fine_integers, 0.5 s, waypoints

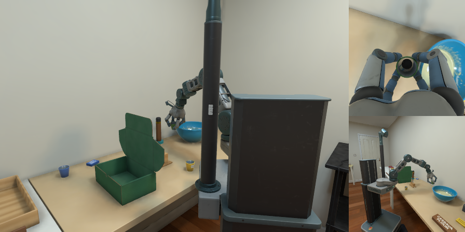R 660 385 155, 38 29 -88, 40 -91 -13, 41, tips 0 -29 157, 30 0 157, 0 31 156, -30 0 157. Base. Camera -740 189 504, 97 13 -20, 13 -99 0
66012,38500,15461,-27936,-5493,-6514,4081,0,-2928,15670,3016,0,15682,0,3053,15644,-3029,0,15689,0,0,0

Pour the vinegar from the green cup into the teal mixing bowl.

63749,39743,5220,-28272,210,-4163,2584,0,-2287,15463,2034,0,15299,-200,2032,15250,-1938,0,15294,7,1,-2
